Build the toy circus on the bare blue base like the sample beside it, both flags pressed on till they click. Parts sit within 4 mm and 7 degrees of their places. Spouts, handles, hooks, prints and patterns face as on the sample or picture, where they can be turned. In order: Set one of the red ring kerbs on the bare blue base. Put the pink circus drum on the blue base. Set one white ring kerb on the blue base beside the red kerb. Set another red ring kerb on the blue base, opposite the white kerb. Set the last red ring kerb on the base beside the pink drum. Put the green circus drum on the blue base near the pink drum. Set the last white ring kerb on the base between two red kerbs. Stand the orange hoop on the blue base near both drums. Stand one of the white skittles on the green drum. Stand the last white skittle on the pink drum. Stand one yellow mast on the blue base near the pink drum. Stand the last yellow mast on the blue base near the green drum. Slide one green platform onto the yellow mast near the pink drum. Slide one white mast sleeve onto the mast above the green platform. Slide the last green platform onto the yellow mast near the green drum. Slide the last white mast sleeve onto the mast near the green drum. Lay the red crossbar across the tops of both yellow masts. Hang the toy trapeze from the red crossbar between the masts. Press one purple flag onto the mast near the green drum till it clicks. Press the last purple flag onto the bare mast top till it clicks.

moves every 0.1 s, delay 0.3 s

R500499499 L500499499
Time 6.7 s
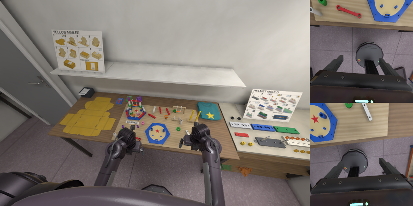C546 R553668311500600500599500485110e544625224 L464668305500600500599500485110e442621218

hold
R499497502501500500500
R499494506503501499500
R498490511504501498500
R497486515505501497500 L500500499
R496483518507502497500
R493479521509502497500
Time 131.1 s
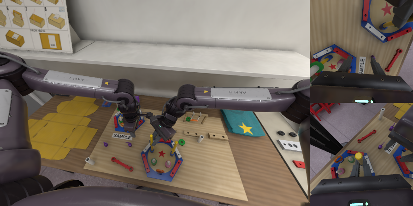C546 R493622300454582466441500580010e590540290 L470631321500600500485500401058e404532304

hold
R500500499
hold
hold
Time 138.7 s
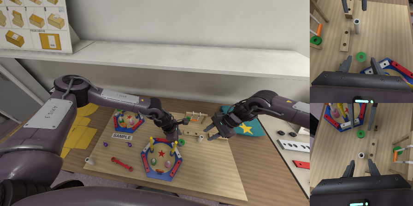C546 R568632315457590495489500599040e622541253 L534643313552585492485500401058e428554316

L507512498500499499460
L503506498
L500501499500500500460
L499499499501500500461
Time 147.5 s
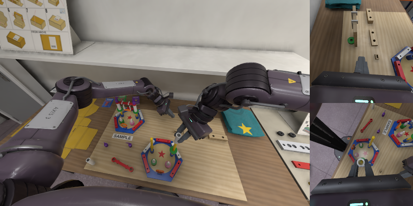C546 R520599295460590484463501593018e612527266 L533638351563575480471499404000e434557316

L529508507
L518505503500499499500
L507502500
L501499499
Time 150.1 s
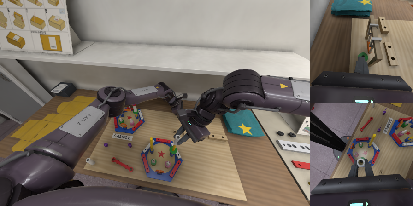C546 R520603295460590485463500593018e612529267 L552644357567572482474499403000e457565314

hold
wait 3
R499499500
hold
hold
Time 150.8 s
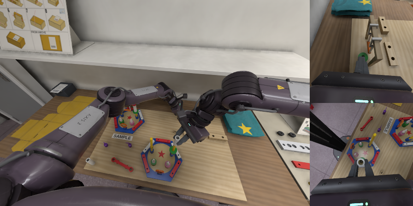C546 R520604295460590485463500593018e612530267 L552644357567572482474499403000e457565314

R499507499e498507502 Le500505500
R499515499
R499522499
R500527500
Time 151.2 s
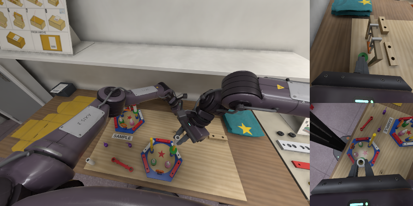C546 R520605295460590485463500593018e611529267 L552643357567572482474499403000e456563314

R500529499
R500527499
R499520499
R499512499
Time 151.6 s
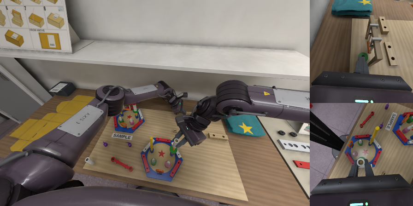C546 R520615295460590484463500593018e611534270 L552642357567572482474499403000e456564314

R499505499
hold
hold
hold
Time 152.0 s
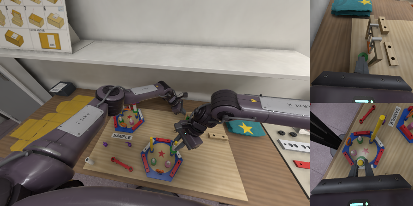C546 R520622295460590485463500593018e611537271 L552642357567572482474499403000e456564314

L502503498
L505506497
L506508496
L506508496
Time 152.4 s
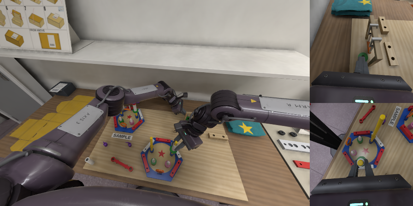C546 R520622295460590485463500593018e611537271 L553643357567572482474499403000e457564314

L503507497501499500500
L501503498
L499501498
L499501499
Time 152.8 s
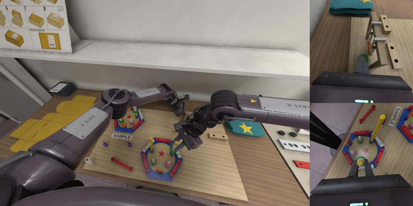C546 R520622295460590485463500593018e611537271 L555647356567572482475500403000e460566313

L496501501
L492501504500500500500
L488501507
L486501507
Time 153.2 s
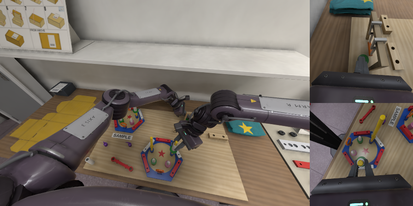C546 R520622296460590485463500593018e611537271 L556647356567572483475500403000e461567313

L485501505
L483501504
L483501503
L483501502
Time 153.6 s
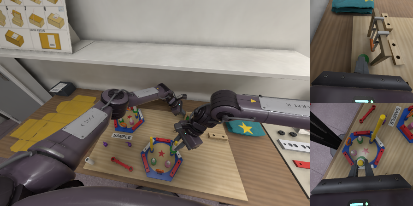C546 R520622296460590485463500593018e611537271 L550647360568572483475500403000e458566313

L484501501
L487501501
L491501500
hold
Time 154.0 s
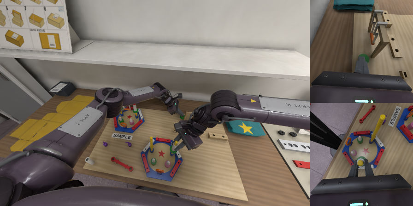C546 R520622296460590485463500593018e611537271 L545647361568572483475500403000e453566314

L496499499
L495496499
L493492500
L492489500
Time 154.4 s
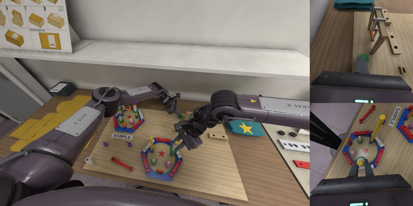C546 R520622296460590485463500593018e611537271 L543647361567572483475500403000e451566315

L494492500
hold
hold
hold
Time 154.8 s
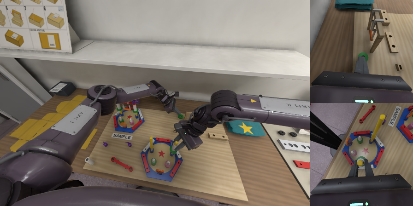C546 R520621295460590485463500593018e611537271 L540644362567572483475500403000e448564315

R499500499
R499500499500500499514
hold
R499500499500500500500
hold
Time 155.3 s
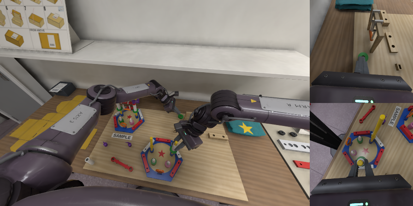C546 R520622295460590485463500593018e611537271 L540644362567572483475500403000e448564315

hold
hold
R501495500 L498499497500498500540
R504488501 L496498496500495501540
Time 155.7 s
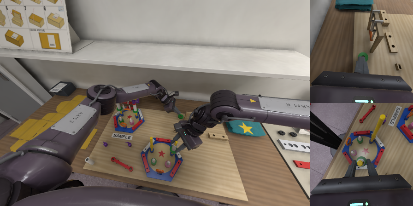C546 R520622295460591485463500593032e611537271 L540644362567572483475500403000e448564315

R507481502e502489493 L495497495500494502540
R509475503 L496496494501494502540
R512477506500501501510 L497497495501495502540
R515485512499503503500 L498499497500498501540
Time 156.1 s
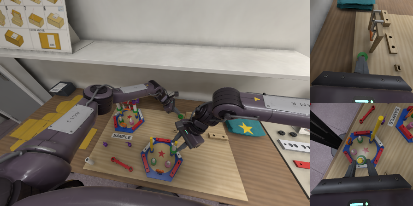C546 R522617296460591485463500593032e612535269 L539643361567573487481500402000e444564315

R520494521497506506500 L499499499500500500530
R526501532497509510500
R529506537497511512500
R529508538497512512500
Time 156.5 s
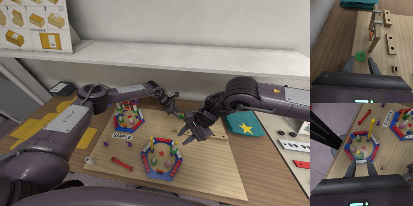C546 R529610303455588485468500595032e616534263 L539643360566574490485500401057e441563316

R529509539498513513500e504512496
R529509540499513513500 L499499499
R529509540499513512500
R529509540500513513500
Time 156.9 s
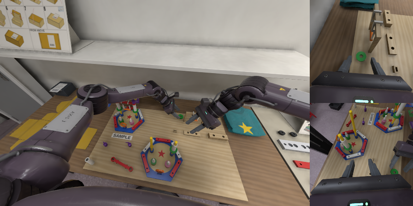C546 R542614320437577491486500599042e620541258 L539643360566574490485500401058e440563315

R528508539501512513500
R526507535501511511500
R521505528501509509500
R513503518501506506500
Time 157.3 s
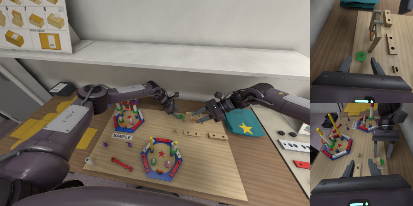C546 R556618338422563504505500600042e619548260 L539643360566574490485500401058e440564315

R506501509501504503500
R501500503
hold
hold
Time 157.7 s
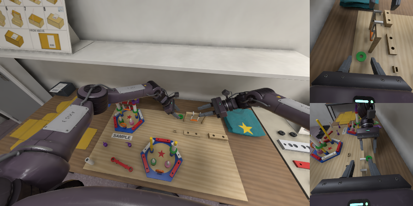C546 R563620347417554512515500599042e618552262 L539643360566574490485500401058e440563315

L499499499500503500500
R499499499 L500499499500508500500
L501499500500513500500
L501500500500516500500
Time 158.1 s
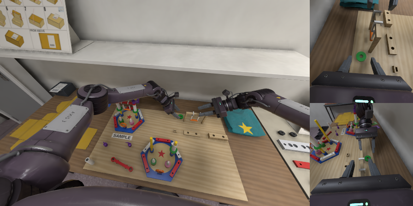C546 R563620348417554513515500599042e618553262 L539643360566574489483500401058e441563315

L501499500500513500500
L500498500500508500500
L499498499500504500500
hold
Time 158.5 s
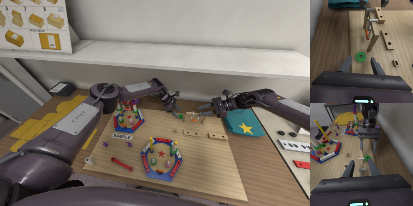C546 R563620348417554513515500599042e618553262 L539643360562574475463500407058e454561315

hold
hold
hold
hold
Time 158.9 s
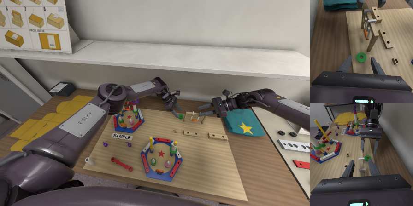C546 R563620348417554513515500599042e618553262 L540643361561574473460500408058e458561314

L498499497
L497499497
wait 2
L499499498
hold
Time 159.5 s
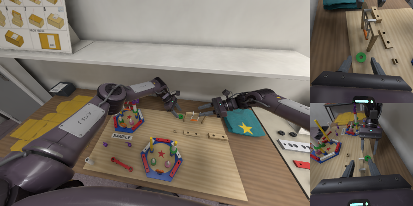C546 R563620348417554513515500599042e618553262 L539643360561574473460500408058e457561314

L501502497
L505508495
L508512493500500500460
L509511493500500500460
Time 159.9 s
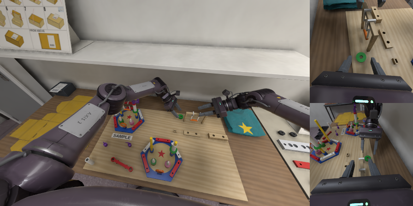C546 R563620348417554513515500599042e618553262 L540643360561574473460500408058e458562314

L506507495501500500460
L501502497
L498499498500500499460
L498499498500500499462
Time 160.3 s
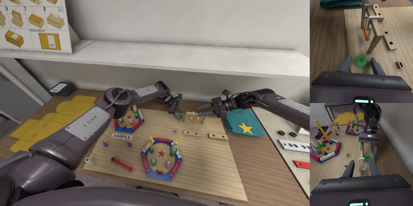C546 R563620348417554513515500599042e618553262 L544648359561575473460500408052e462565312

L498499497500500500500
hold
hold
L499499498
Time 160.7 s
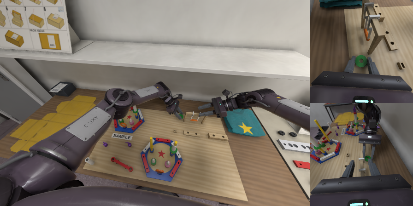C546 R563620348417554513515500599042e618553262 L544648359561574473460500408036e462565312

hold
hold
hold
L496494495
L493488491
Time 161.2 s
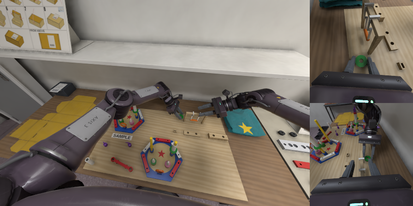C546 R563620348417554513515500599042e618553262 L544648359561574473460500408036e463565312

L485481481500502500500
L478476469500504500500
L474472463500505500500e451480507
L473471460500505500500e454479503
